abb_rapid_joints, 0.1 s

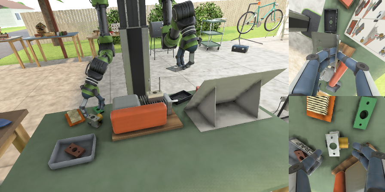R joints 5 5 90 -32 -60 -134, 568 -324 87, 8 -8 -99, -72 69 -12, 77, tips 0 -48 145, 12 47 146, -12 47 147. L joints -9 24 103 -14 -99 -157, 589 156 282, -17 -6 -98, 92 34 -17, 0, tips 0 7 144, 12 -7 146, -12 -6 146. Torso joints 672. Base. Camera 1223 -143 532, -85 13 -52, 18 98 -6
T_ROB_R: MoveAbsJ [4.8,5.4,90.5,-31.9,-60.4,-134.0], vmax, fine, tool0;
T_ROB_R: g_MoveTo 77.3;
T_ROB_R: Set_thumb [0.0,-47.7,145.1];
T_ROB_R: Set_index [11.5,46.9,146.3];
T_ROB_R: Set_middle [-11.5,46.5,146.6];
T_ROB_L: MoveAbsJ [-9.0,23.5,102.5,-14.5,-99.0,-156.7], vmax, fine, tool0;
T_ROB_L: g_MoveTo 0.0;
T_ROB_L: Set_thumb [0.0,7.2,143.9];
T_ROB_L: Set_index [11.5,-6.9,146.0];
T_ROB_L: Set_middle [-11.5,-6.3,146.2];
Set_torso [671.7];
Set_base [0.0,0.0,0.0];

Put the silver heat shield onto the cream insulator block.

T_ROB_R: MoveAbsJ [4.9,5.4,90.5,-31.9,-60.3,-134.0], vmax, fine, tool0;
T_ROB_R: g_MoveTo 77.8;
T_ROB_R: Set_thumb [0.0,-47.9,145.1];
T_ROB_R: Set_index [11.5,47.2,146.3];
T_ROB_R: Set_middle [-11.5,46.8,146.6];
T_ROB_L: MoveAbsJ [-15.6,28.2,95.3,-12.9,-95.8,-157.7], vmax, fine, tool0;
T_ROB_L: Set_thumb [0.0,-13.9,131.9];
T_ROB_L: Set_index [11.5,12.0,136.0];
T_ROB_L: Set_middle [-11.5,13.5,136.4];
